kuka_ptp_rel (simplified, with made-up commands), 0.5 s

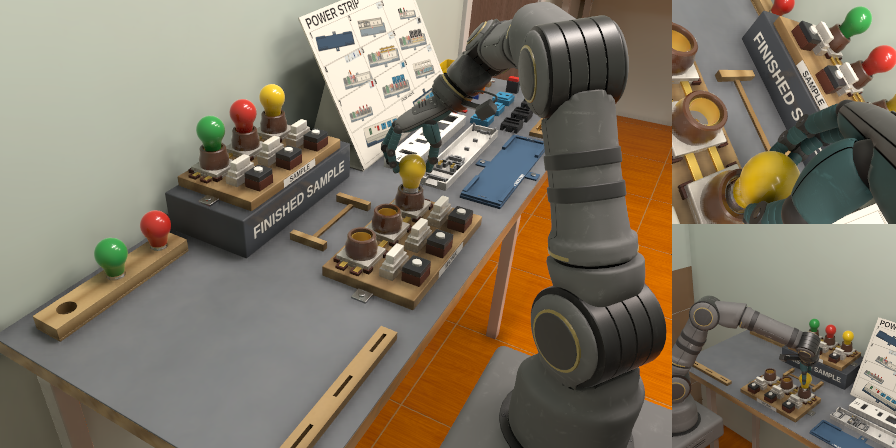R joints 33 20 -24 92 48 71 -99, 401 -272 103, 0 0 -100, 89 45 0, 37, tips 13 12 105, 20 62 105, 5 63 105. Torso joints 411. Base. Camera 26 560 578, 44 -71 -54, -85 -53 0

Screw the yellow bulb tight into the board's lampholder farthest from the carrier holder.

PTP_REL {A1 -11.99, A2 -12.60, A3 -2.31, A4 14.53, A5 -21.19, A6 -30.05, A7 51.46}
GRIP(22.4)
SET_thumb({thumb_x -0.7, thumb_y 0.0, thumb_z -1.0})
